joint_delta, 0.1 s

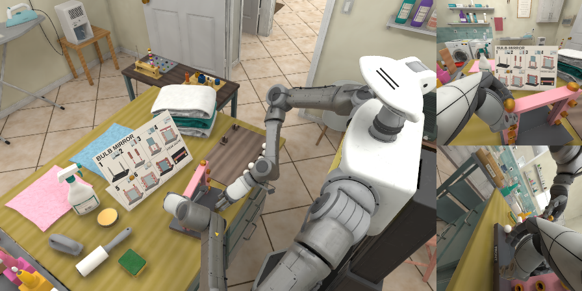R joints 62 29 -110 114 -17 -54 69, 460 94 87, 46 7 -89, 27 94 22, 51, tips 13 17 134, 26 84 135, 7 84 135, -11 44 71. L joints 22 69 -47 129 26 -46 95, 565 230 211, 9 -54 -84, -99 -15 -1, 24, tips 15 -29 133, 25 -69 135, 5 -69 135, -11 -47 60. Torso joints 892. Base. Camera 157 669 1120, 35 -60 -72, -87 -50 -1

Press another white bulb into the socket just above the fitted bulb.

R480561521527505544553501t500500500i500500500m500501500r500500500 L501500499500501499500485t505458481i497523491m500521490r500501500 B500500500
